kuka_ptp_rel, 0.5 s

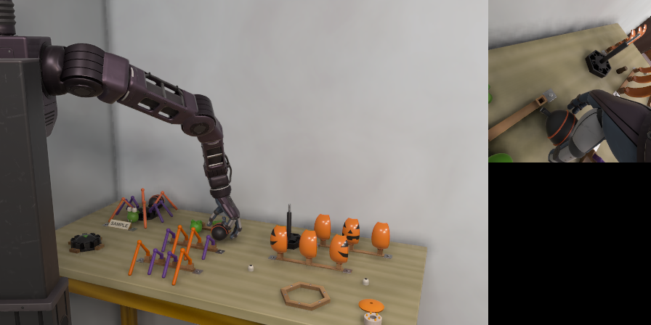R joints 57 52 -108 50 88 -46 109, 430 -452 36, 8 41 -91, -18 -89 -42, 68, tips 12 -1 105, 20 80 105, 5 80 105, -8 34 56, -18 33 50. Torso joints 838. Base. Camera -1008 -462 611, 97 -4 -24, -4 -100 0

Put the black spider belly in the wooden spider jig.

PTP_REL {A1 -0.24, A2 -0.21, A3 0.04, A4 -0.25, A5 0.04, A6 0.17, A7 0.01}
GRIP(59.6)
SET_thumb({thumb_x 0.2, thumb_y 3.6, thumb_z -0.2})
SET_index({index_x 0.0, index_y -6.4, index_z -0.3})
SET_middle({middle_x 0.0, middle_y -5.2, middle_z 0.0})
